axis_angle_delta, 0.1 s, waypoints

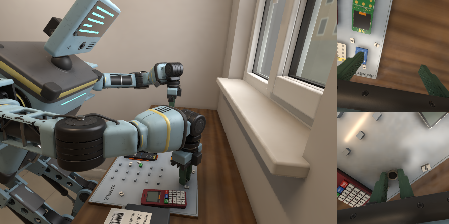R 632 -138 25, -1 0 -100, 52 86 -1, 21. L 545 280 125, -1 0 -100, 0 100 0, 110. Base. Camera 613 -682 460, -8 94 -34, 99 10 4

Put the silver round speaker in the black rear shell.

right position: 0.0 0.0 2.0; gripper: 1.6
left position: 0.0 0.0 0.0
base: 0.0 0.0 0.0
